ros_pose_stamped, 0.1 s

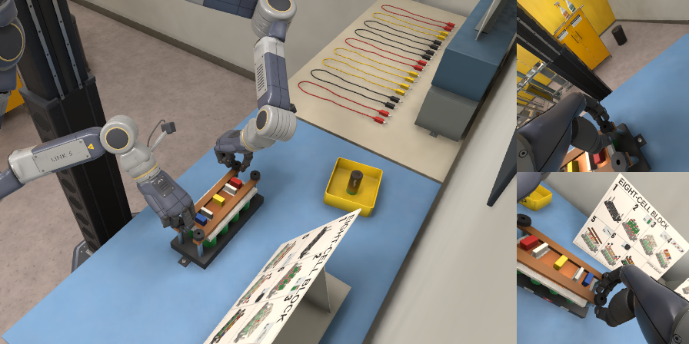R 402 -121 112, 1 1 -100, 100 -4 1, 21, tips 11 28 124, 24 63 126, 6 64 126, -10 43 56, -22 42 51. L 402 97 112, 0 0 -100, 100 -5 0, 21, tips 17 -27 125, 24 -65 125, 6 -62 125, -10 -43 56, -22 -42 51. Base. Camera 829 -519 889, -34 59 -73, 83 55 5
right_pose: {position: {x: 0.4018, y: -0.1209, z: 0.1120}, orientation: {x: -0.721, y: -0.693, z: -0.008, w: 0.001}}
right_gripper: {position: 0.0207}
right_thumb: {thumb_x: 0.0112, thumb_y: 0.0276, thumb_z: 0.1241}
right_index: {index_x: 0.0242, index_y: 0.0630, index_z: 0.1257}
right_middle: {middle_x: 0.0063, middle_y: 0.0635, middle_z: 0.1259}
right_ring: {ring_x: -0.0103, ring_y: 0.0431, ring_z: 0.0561}
right_little: {little_x: -0.0220, little_y: 0.0418, little_z: 0.0508}
left_pose: {position: {x: 0.4022, y: 0.0968, z: 0.1119}, orientation: {x: -0.726, y: -0.688, z: 0.000, w: 0.000}}
left_gripper: {position: 0.0212}
left_thumb: {thumb_x: 0.0170, thumb_y: -0.0272, thumb_z: 0.1246}
left_index: {index_x: 0.0240, index_y: -0.0646, index_z: 0.1249}
left_middle: {middle_x: 0.0058, middle_y: -0.0621, middle_z: 0.1253}
left_ring: {ring_x: -0.0101, ring_y: -0.0434, ring_z: 0.0558}
left_little: {little_x: -0.0218, little_y: -0.0416, little_z: 0.0510}
base: {forward: 0.0000, left: 0.0000, turn_left: 0.000}

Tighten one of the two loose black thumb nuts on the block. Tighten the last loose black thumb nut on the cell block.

right_pose: {position: {x: 0.4004, y: -0.1202, z: 0.1108}, orientation: {x: -0.719, y: -0.695, z: -0.003, w: 0.000}}
right_gripper: {position: 0.0282}
right_thumb: {thumb_x: 0.0128, thumb_y: 0.0231, thumb_z: 0.1241}
right_index: {index_x: 0.0242, index_y: 0.0681, index_z: 0.1256}
right_middle: {middle_x: 0.0064, middle_y: 0.0686, middle_z: 0.1258}
right_ring: {ring_x: -0.0104, ring_y: 0.0428, ring_z: 0.0570}
right_little: {little_x: -0.0216, little_y: 0.0418, little_z: 0.0508}
left_pose: {position: {x: 0.4024, y: 0.0981, z: 0.1117}, orientation: {x: -0.726, y: -0.688, z: -0.002, w: 0.000}}
left_gripper: {position: 0.0279}
left_thumb: {thumb_x: 0.0165, thumb_y: -0.0237, thumb_z: 0.1246}
left_index: {index_x: 0.0240, index_y: -0.0687, index_z: 0.1249}
left_middle: {middle_x: 0.0058, middle_y: -0.0681, middle_z: 0.1253}
left_ring: {ring_x: -0.0102, ring_y: -0.0430, ring_z: 0.0567}
left_little: {little_x: -0.0211, little_y: -0.0408, little_z: 0.0519}
base: {forward: -0.0001, left: 0.0000, turn_left: 0.000}
